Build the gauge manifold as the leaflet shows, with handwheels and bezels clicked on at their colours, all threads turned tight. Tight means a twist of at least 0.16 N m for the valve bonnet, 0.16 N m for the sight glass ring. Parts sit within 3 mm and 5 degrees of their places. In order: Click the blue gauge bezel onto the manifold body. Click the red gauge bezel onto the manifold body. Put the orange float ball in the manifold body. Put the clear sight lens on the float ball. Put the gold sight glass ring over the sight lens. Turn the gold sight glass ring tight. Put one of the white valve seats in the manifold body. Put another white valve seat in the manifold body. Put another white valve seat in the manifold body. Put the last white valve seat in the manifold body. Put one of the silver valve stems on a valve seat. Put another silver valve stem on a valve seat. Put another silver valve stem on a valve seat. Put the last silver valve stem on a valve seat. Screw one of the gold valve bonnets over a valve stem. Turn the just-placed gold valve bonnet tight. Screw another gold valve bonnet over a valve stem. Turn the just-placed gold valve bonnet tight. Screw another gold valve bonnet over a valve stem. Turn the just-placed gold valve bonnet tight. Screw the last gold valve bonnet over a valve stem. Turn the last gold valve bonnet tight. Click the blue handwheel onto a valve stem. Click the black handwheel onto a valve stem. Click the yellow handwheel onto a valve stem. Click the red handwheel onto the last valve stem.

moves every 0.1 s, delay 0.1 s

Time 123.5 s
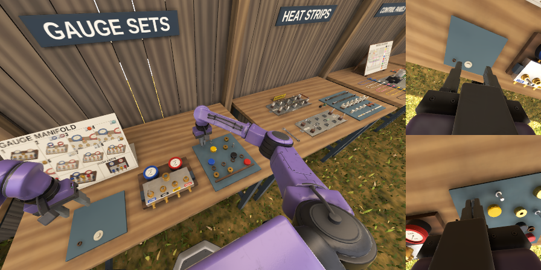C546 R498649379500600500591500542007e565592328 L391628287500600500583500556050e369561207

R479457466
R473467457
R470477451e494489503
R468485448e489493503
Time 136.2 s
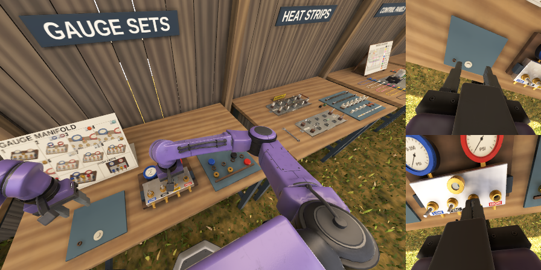C546 R467643318500600500591500541007e550590330 L391627287500600500583500556050e369562207

hold
R500501500500500500516
hold
hold
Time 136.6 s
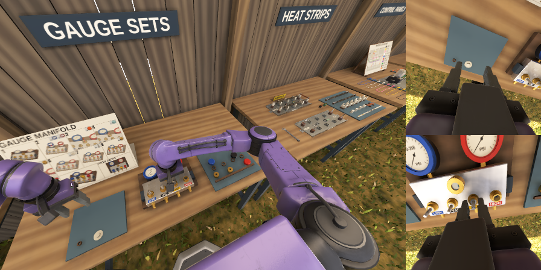C546 R467644317500600500591500541023e551590330 L392627287500600500583500556050e369562207

hold
R501498500
R501489500e501495501
R504479503e503490502
R517477514e517489502
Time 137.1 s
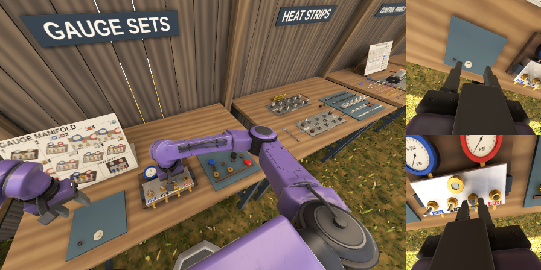C546 R468641318500600500591500542023e551589330 L391627287500600500583500556050e369562207

R532483526e535491501
R545490537e546495498
R550495540e550499494
R551498541e548501491
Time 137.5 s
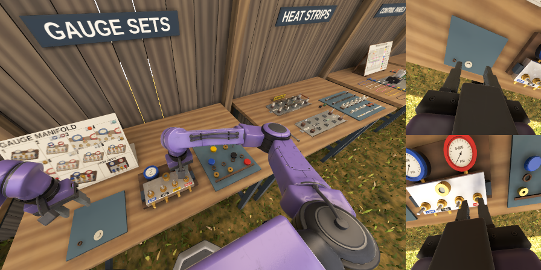C546 R481636328499600500591501541023e565587330 L391628287500600500583500556050e369562207

R550499541e546499489
R550500541e541497488
R550499541e539498486
R550500541e536498485
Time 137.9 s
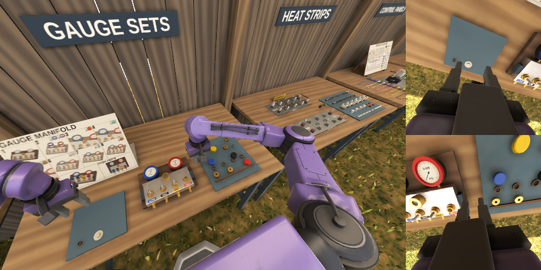C546 R499635343499600500591501541023e581586325 L392628287500600500583500556050e369562207

R550500541e532498485
R550500541e527497486
R550500541e525497486
R550501541e521498487
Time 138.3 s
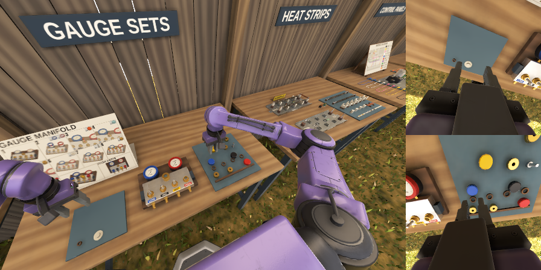C546 R516636357499600500591501542023e592586320 L391628287500600500583500556050e369562207

R550502541
R550505540
R548508540
R544514536
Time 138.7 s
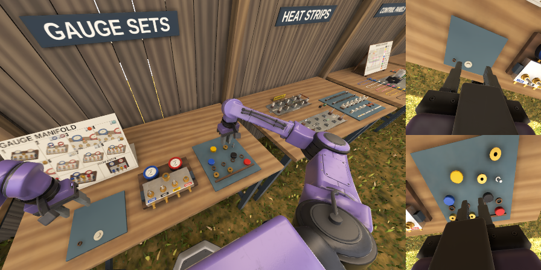C546 R534637371499600500591501541023e597585316 L391628287500600500583500556050e368562207

R538519531e503506497
R527523521e501509498
R516524513
R506519506
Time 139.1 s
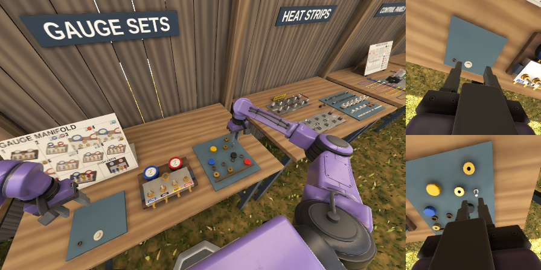C546 R545644380500600500591501541023e598587315 L391627287500600500583500556050e368562207

R502512502
R500506500
R500503500
R500502500
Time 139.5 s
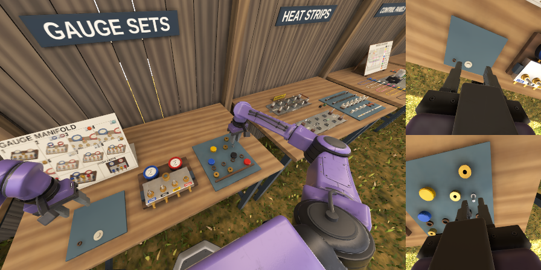C546 R545648381500600500591500541023e598588315 L391627287500600500583500556050e369562207

hold
hold
hold
R500507499
R500514499
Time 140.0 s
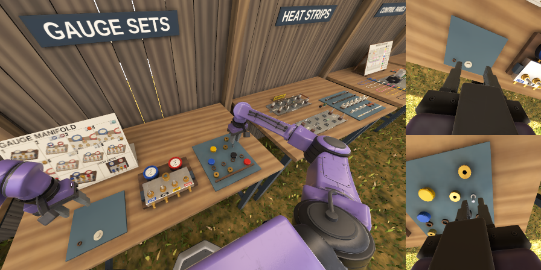C546 R545648381500600500591500541023e598588315 L391627287500600500583500556050e369562207

R500519499
R500518500
R500512500
R500506500
